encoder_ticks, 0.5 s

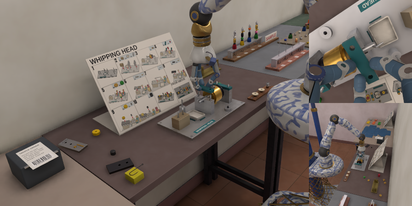R joints -78 32 -57 115 34 52 -25, 397 221 111, -1 0 -100, 87 48 -1, 20, tips 0 -16 146, 20 12 146, -13 7 145. Torso joints 502. Base. Camera -257 1056 581, 66 -60 -45, -70 -71 -9
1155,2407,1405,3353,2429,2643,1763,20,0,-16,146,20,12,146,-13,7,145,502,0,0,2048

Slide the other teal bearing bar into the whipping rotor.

1173,2408,1420,3359,2443,2634,1742,5,0,-14,145,13,8,144,-9,7,143,502,0,0,2048
